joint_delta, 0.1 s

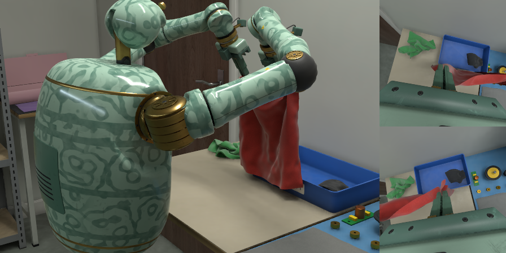R joints 117 23 -81 90 -138 115 29, 578 -81 1171, 49 1 -87, 0 -100 -2, 2. L joints 120 30 -84 94 -134 112 27, 578 129 1177, 50 0 -86, 0 -100 0, 2. Torso joints 294. Base. Camera -488 -1200 1491, 52 81 -28, 84 -54 -2

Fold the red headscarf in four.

R500500500500500500500501 L500500500500500500500503 B500500500
